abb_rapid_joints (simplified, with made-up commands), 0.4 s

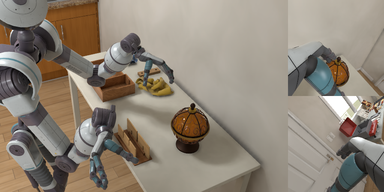R joints 30 -1 22 133 -63 -81 101, 489 -588 479, 69 -68 -25, -70 -72 0, 119, tips 21 -14 152, 30 130 154, 6 130 155. L joints 41 24 -16 125 37 -90 66, 646 80 406, 15 -63 -76, -98 -22 -1, 119, tips 21 14 152, 33 -128 154, 9 -130 155. Torso joints 562. Base. Camera 558 -1369 1379, 1 80 -59, 100 1 2
T_ROB_R: MoveAbsJ [29.6,-0.9,22.0,133.3,-63.4,-81.2,101.3], v10, fine, tool0;
T_ROB_R: g_MoveTo 119.0;
T_ROB_R: Set_thumb [21.3,-13.6,151.9];
T_ROB_R: Set_index [29.9,129.6,153.6];
T_ROB_R: Set_middle [5.7,130.2,154.5];
T_ROB_L: MoveAbsJ [41.3,24.4,-16.2,125.1,37.2,-90.4,65.9], v10, fine, tool0;
T_ROB_L: g_MoveTo 119.0;
T_ROB_L: Set_thumb [21.4,13.6,151.8];
T_ROB_L: Set_index [33.4,-127.7,154.0];
T_ROB_L: Set_middle [9.1,-129.9,154.5];
Set_torso [562.4];
Set_base [0.0,0.0,0.0];

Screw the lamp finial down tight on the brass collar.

T_ROB_R: MoveAbsJ [29.6,-0.9,22.0,133.4,-63.4,-81.2,101.2], v10, fine, tool0;
T_ROB_R: Set_thumb [21.2,-13.5,151.9];
T_ROB_L: MoveAbsJ [41.5,24.4,-16.3,125.1,37.5,-90.9,65.9], v10, fine, tool0;
T_ROB_L: Set_thumb [21.3,13.6,152.2];
T_ROB_L: Set_index [33.4,-129.4,153.4];
T_ROB_L: Set_middle [9.0,-129.9,154.5];
Set_base [0.1,0.1,0.0];
